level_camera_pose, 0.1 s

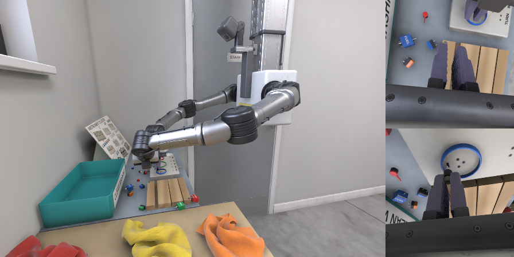R -182 377 813, 4 99 -17, 98 0 21, 7. L -198 308 696, -15 71 69, 98 0 22, 11. Base. Camera 1292, 0 22 98, 100 1 0
R455594453504599483598500521007 L450577424485571569598500522011 B500500500

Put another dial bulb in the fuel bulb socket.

R455596453504599483598500521000
